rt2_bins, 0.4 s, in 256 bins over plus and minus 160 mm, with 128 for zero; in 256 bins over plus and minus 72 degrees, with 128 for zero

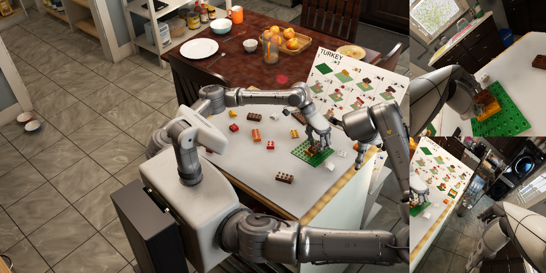R 560 -227 316, 0 0 -100, 100 0 0, 104, tips 9 -10 133, 25 112 135, 7 113 135, -11 113 131. L 684 78 63, 0 -2 -100, -9 100 -2, 26, tips 15 -29 134, 25 -70 136, 7 -71 135, -11 -46 60. Base. Camera -313 -732 1291, 38 64 -67, 80 -59 -11

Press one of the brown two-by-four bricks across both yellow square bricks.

0 128 128 128 128 128 128 0 128 128 128 128 128 128 128 128 128 128 128 128 127 128 124 128 128 128 228 128 128 128 128 128 128 128 128 128 128 128 128 128 128 128
